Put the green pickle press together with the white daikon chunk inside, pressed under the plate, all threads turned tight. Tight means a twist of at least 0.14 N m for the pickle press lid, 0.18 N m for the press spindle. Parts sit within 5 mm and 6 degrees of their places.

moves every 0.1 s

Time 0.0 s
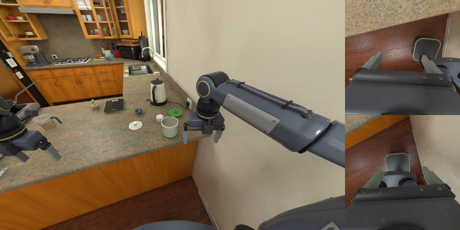C537 R528591324500600500600500503110e573539260 L376600312500600500600500503110e421540247 E498537

R501499499 L501499499
B504500503
B515502512
B529504525
B543506536
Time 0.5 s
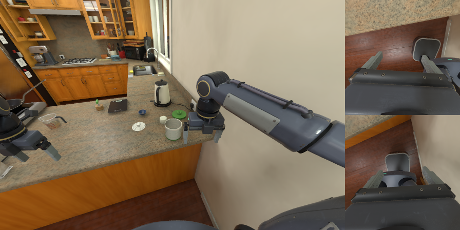C537 R528591325500600500600500503110e573539258 L376600312500600500600500503110e421540247 E498537

B553507545
B560509550
B561509552
B559509550
R500500498 B553508545
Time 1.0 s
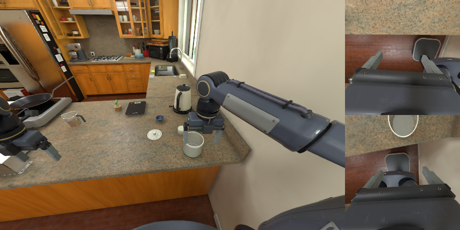C537 R528591324500600500600500503110e573539256 L377600312500600500600500503110e421540245 E498537

B543506537
B529503525
B515502514
hold
hold
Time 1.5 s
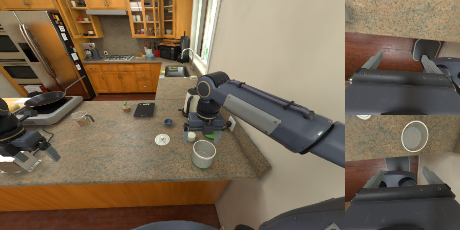C537 R528591324500600500600500503110e573539260 L377600311500600500600500503110e421540246 E498537

hold
hold
hold
hold
hold
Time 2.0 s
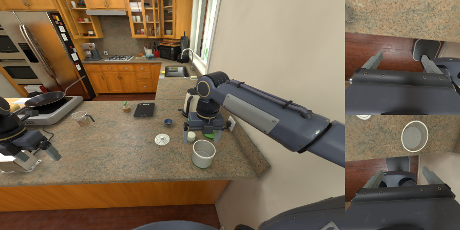C537 R528591324500600500600500503110e573539260 L377600312500600500600500503110e421540247 E498537

R502508509500500500477
R502517521
R503525532
R503528537
R504531540
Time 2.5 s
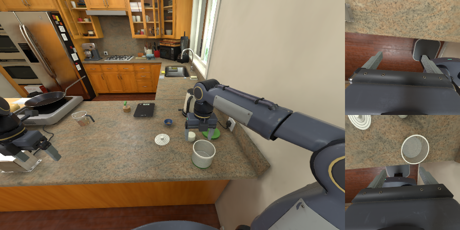C537 R529602339500600499600500503087e568539269 L377600312500600500600500503110e421540247 E498537

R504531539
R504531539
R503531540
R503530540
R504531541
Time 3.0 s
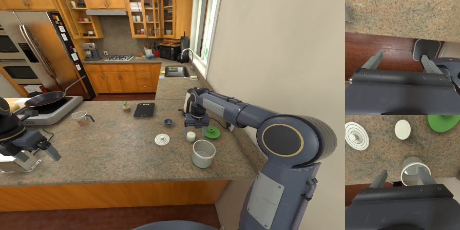C537 R531619360500600499600500503087e560544287 L377600311500600500600500503110e421540246 E498537

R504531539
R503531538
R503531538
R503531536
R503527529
